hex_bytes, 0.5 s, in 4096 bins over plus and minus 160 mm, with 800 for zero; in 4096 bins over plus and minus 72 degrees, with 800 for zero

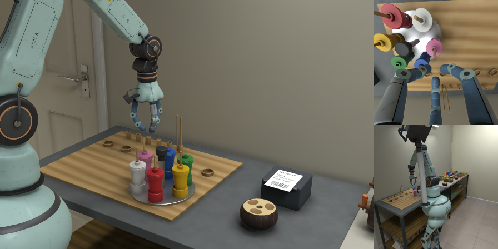R -115 494 1311, 2 100 1, -42 0 91, 22, tips 0 -19 147, 16 10 147, -16 9 147. Base. Camera 683, 0 35 94, 100 -1 0

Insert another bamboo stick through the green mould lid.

4C5B347B47FD80DA30D87800800800800800800800800800800800800
